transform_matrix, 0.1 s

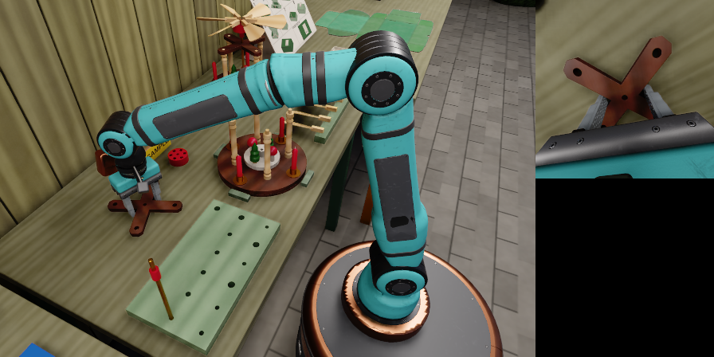R 614 403 13, 0 0 -100, 8 100 0, 64. Camera -76 694 742, 49 -54 -68, -75 -67 0
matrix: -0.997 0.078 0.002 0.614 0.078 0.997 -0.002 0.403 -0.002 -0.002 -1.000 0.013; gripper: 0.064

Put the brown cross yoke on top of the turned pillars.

matrix: -0.997 0.078 0.003 0.614 0.078 0.997 -0.001 0.402 -0.003 -0.001 -1.000 0.023; gripper: 0.052
